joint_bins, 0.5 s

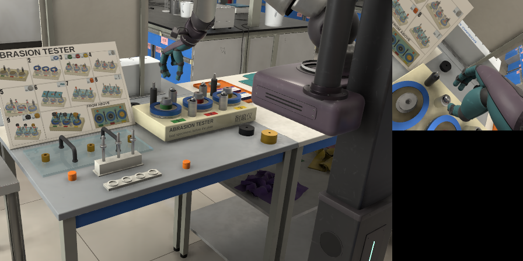R joints -32 61 -45 92 -77 -35 94, 650 53 172, -1 -2 -100, 97 24 -1, 37, tips 15 22 124, 24 74 125, 7 72 125, -10 40 62, -21 39 56. Torso joints 868. Base. Camera -577 876 584, 73 -56 -39, -59 -81 6

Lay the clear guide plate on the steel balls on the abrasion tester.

121 125 127 127 114 123 128 92 128 128 128 128 128 128 128 128 128 128 129 129 127 128 129 128 128 128 128
